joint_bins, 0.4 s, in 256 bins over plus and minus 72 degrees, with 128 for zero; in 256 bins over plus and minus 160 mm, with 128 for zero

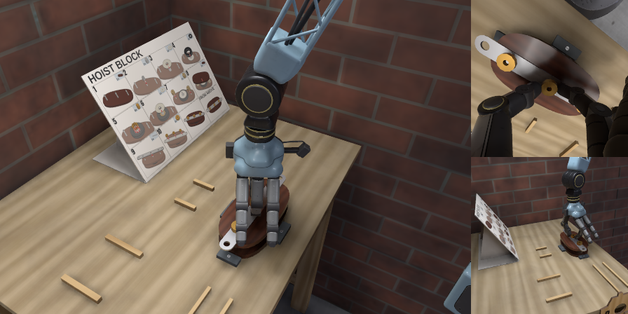R joints -13 36 8 121 -12 24 -104, 572 188 77, 0 0 -100, -72 70 0, 23, tips 0 -25 176, 30 120 161, 0 22 178, -30 119 161. Torso joints 621. Camera 160 645 688, 56 -54 -63, -68 -73 2

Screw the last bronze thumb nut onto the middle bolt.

110 128 107 128 161 127 188 15 128 128 128 128 121 133 128 128 128 128 120 133 128
